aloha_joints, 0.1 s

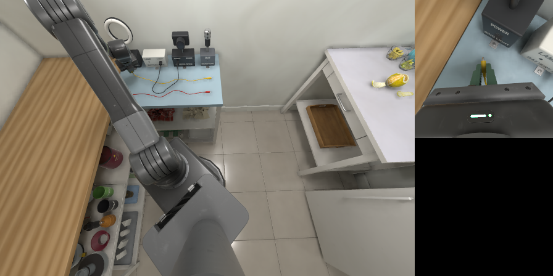R joints 14 64 63 7 25 -11, 748 -228 59, 46 -6 -88, -14 -99 0, 10. Torso joints 484. Base. Camera -127 -42 720, 27 -27 -93, -71 -70 0
[0.246, 1.112, 1.100, 0.117, 0.444, -0.195, 0.09, 0.484, 0.000, 0.000, 0.000]

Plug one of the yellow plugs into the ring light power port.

[0.213, 1.129, 1.106, -0.113, 0.423, 0.198, 0.00, 0.484, 0.000, 0.000, 0.000]
